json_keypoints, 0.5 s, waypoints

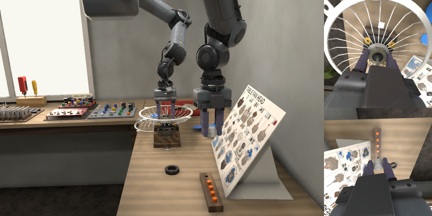R 250 -360 207, 0 0 -100, -100 2 0, 30. L 203 83 127, 0 0 -100, 98 -18 0, 51. Base. Camera -10 -1040 473, 17 95 -26, 98 -18 -4
{"right": {"points": [250.4, -359.7, 327.2, 274.8, -360.2, 207.1, 224.7, -359.3, 207.4]}, "left": {"points": [203.2, 82.8, 247.2, 238.2, 76.2, 127.1, 168.0, 89.2, 127.2]}, "base": [0.0, 0.0, 0.000]}

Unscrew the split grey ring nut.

{"right": {"points": [250.2, -359.9, 327.2, 259.8, -359.7, 207.2, 239.4, -359.5, 207.3]}, "left": {"points": [203.0, 83.0, 247.7, 219.7, 108.8, 127.6, 186.5, 56.8, 127.7]}, "base": [-0.3, 0.1, 0.000]}
